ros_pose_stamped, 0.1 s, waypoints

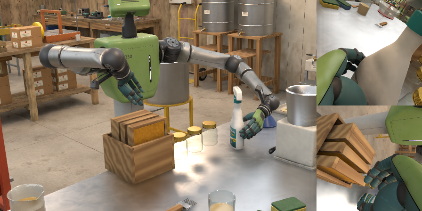R 543 -254 1177, 21 54 -81, -97 19 -13, 33, tips 15 23 124, 21 71 126, 4 71 126, -12 72 122, -28 74 109. L 494 284 938, -44 -77 -46, -87 50 -1, 96, tips 14 13 122, 20 -110 121, 4 -109 124, -13 -106 121, -27 -102 104. Camera 1857 -992 1626, -81 51 -30, 54 84 -4
right_pose: {position: {x: 0.5425, y: -0.2539, z: 1.1773}, orientation: {x: -0.619, y: 0.724, z: 0.142, w: 0.269}}
right_gripper: {position: 0.0333}
right_thumb: {thumb_x: 0.0150, thumb_y: 0.0227, thumb_z: 0.1245}
right_index: {index_x: 0.0211, index_y: 0.0708, index_z: 0.1256}
right_middle: {middle_x: 0.0041, middle_y: 0.0711, middle_z: 0.1256}
right_ring: {ring_x: -0.0124, ring_y: 0.0715, ring_z: 0.1219}
right_little: {little_x: -0.0276, little_y: 0.0735, little_z: 0.1092}
left_pose: {position: {x: 0.4940, y: 0.2842, z: 0.9377}, orientation: {x: 0.425, y: -0.742, z: 0.264, w: 0.446}}
left_gripper: {position: 0.0960}
left_thumb: {thumb_x: 0.0142, thumb_y: 0.0133, thumb_z: 0.1224}
left_index: {index_x: 0.0200, index_y: -0.1104, index_z: 0.1206}
left_middle: {middle_x: 0.0036, middle_y: -0.1092, middle_z: 0.1238}
left_ring: {ring_x: -0.0132, ring_y: -0.1062, ring_z: 0.1210}
left_little: {little_x: -0.0273, little_y: -0.1017, little_z: 0.1037}

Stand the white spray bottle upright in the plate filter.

right_pose: {position: {x: 0.5424, y: -0.2537, z: 1.1771}, orientation: {x: -0.621, y: 0.724, z: 0.142, w: 0.266}}
right_gripper: {position: 0.0340}
right_thumb: {thumb_x: 0.0150, thumb_y: 0.0220, thumb_z: 0.1245}
right_index: {index_x: 0.0204, index_y: 0.0706, index_z: 0.1255}
right_middle: {middle_x: 0.0041, middle_y: 0.0710, middle_z: 0.1257}
right_ring: {ring_x: -0.0123, ring_y: 0.0718, ring_z: 0.1220}
right_little: {little_x: -0.0276, little_y: 0.0737, little_z: 0.1092}
left_pose: {position: {x: 0.4945, y: 0.2856, z: 0.9389}, orientation: {x: 0.425, y: -0.742, z: 0.264, w: 0.446}}
left_thumb: {thumb_x: 0.0142, thumb_y: 0.0287, thumb_z: 0.1141}
left_index: {index_x: 0.0200, index_y: -0.1221, index_z: 0.1131}
left_middle: {middle_x: 0.0036, middle_y: -0.1182, middle_z: 0.1179}
left_ring: {ring_x: -0.0132, ring_y: -0.1205, ring_z: 0.1138}
left_little: {little_x: -0.0275, little_y: -0.1126, little_z: 0.0963}
